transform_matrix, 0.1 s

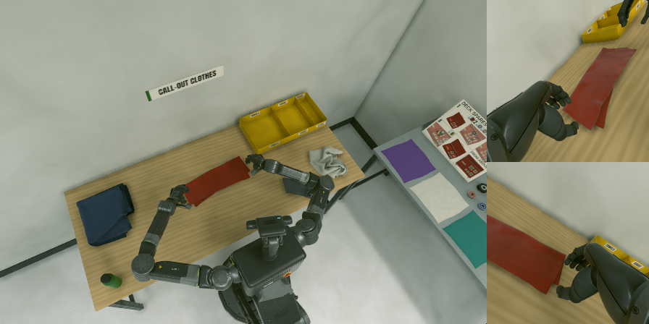R 538 -207 125, 11 18 -98, 99 4 12, 46, tips 15 16 125, 21 78 125, 4 78 126, -13 79 122, -27 81 109. L 533 206 125, 3 -23 -97, -84 52 -16, 42, tips 15 -20 124, 21 -76 125, 4 -78 125, -13 -79 122, -28 -81 110. Base. Camera -142 262 1736, 40 -24 -88, -46 -89 4
right matrix: -0.065 0.992 0.112 0.538 0.983 0.044 0.177 -0.207 0.170 0.121 -0.978 0.125; gripper: 0.046; thumb: 0.015 0.016 0.125; index: 0.021 0.078 0.125; middle: 0.004 0.078 0.126; ring: -0.013 0.079 0.122; little: -0.027 0.081 0.109
left matrix: -0.543 -0.839 0.034 0.533 -0.820 0.522 -0.235 0.206 0.179 -0.156 -0.971 0.125; gripper: 0.042; thumb: 0.015 -0.020 0.124; index: 0.021 -0.076 0.125; middle: 0.004 -0.078 0.125; ring: -0.013 -0.079 0.122; little: -0.028 -0.081 0.110
base: 0.000 0.000 0.000

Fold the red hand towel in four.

right matrix: -0.075 0.990 0.121 0.538 0.987 0.056 0.153 -0.198 0.145 0.130 -0.981 0.116; thumb: 0.015 0.016 0.124; index: 0.021 0.077 0.125; middle: 0.004 0.077 0.126; ring: -0.013 0.077 0.122; little: -0.027 0.080 0.109
left matrix: -0.650 -0.760 0.027 0.534 -0.745 0.630 -0.220 0.205 0.150 -0.163 -0.975 0.114; gripper: 0.046; thumb: 0.015 -0.017 0.124; index: 0.021 -0.078 0.125; ring: -0.013 -0.078 0.122; little: -0.028 -0.080 0.110
